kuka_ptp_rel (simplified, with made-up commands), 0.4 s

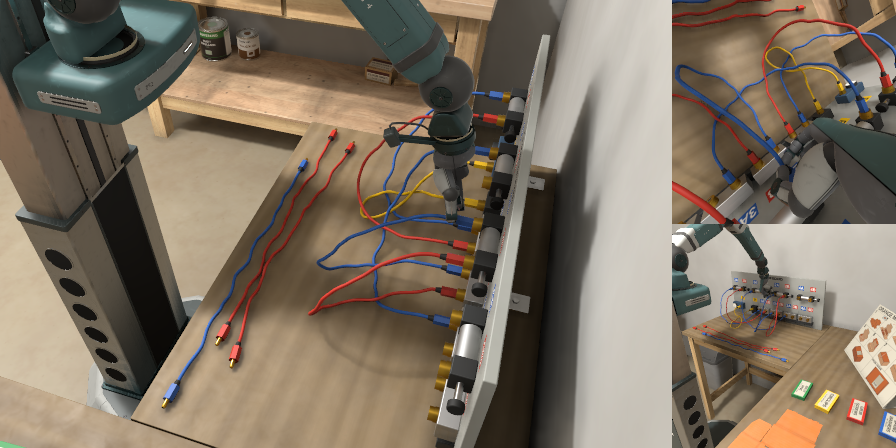R joints 1 54 82 30 -101, 675 -48 202, 30 -60 -75, 1 78 -62, 0, tips 17 38 105, 19 54 107, 7 46 62. Torso joints 862. Base. Camera 694 -741 874, -21 67 -71, 95 30 0

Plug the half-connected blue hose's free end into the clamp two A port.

PTP_REL {A1 -0.05, A2 -1.57, A3 3.34, A4 -1.87, A5 0.05}
SET_base({forward 0.4, left 0.0, turn_left 0.03})
